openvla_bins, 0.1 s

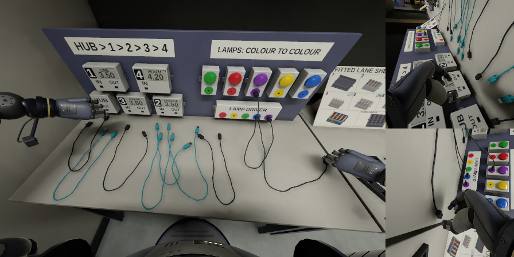R 559 128 510, 39 -2 92, -85 -39 35, 18, tips 15 24 124, 15 70 125, 6 43 74, -10 40 66, -22 39 60. L -382 -61 534, 5 -11 99, -100 -5 5, 17, tips 15 -24 124, 15 -70 125, 6 -43 74, -10 -40 66, -21 -40 59. Base. Head 0 48. Camera 1325, 0 -67 -74

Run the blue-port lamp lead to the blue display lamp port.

129 130 133 128 128 128 44 128 129 128 128 127 128 128 128 128 128 128 128 128 128 128 128 128 128 128 128 128 45 128 128 128 128 128 128 128 128 128 128 128 128 128 128 128 128 128 128 128 128
